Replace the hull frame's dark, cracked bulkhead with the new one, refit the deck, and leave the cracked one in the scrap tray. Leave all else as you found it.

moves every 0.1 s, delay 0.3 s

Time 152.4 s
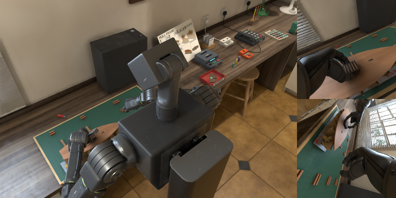C543 R471736483484582555404500471017t513524604i520554605m505554605r492534555l482533550e574701471 L419749444530591528564503423028t512481604i519441605m506440605r492464547l482465542e426721338

L503502496
R500500499 L503502496
L503502496
L503503496
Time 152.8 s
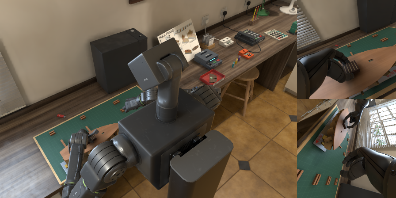C543 R471736483484582555404500471017t513524604i520554605m505554605r492534555l482533550e574701471 L420750443530591529564504423028t512481604i519441605m506440605r492464547l482465542e427721337

L503503495t504473491i498515496
L504503495
L504503495
L504500496t504472490i499516495m500512496
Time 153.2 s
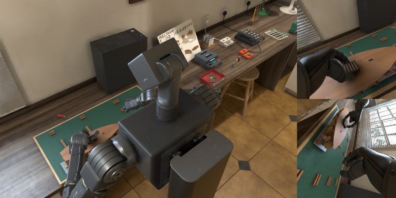C543 R471736483484582555404500471017t513524604i520554605m505554605r492534555l482533550e574701471 L420750443530591529564504423028t513481604i519440605m506440604r492464547l482465542e427721336

hold
R501499499
hold
hold
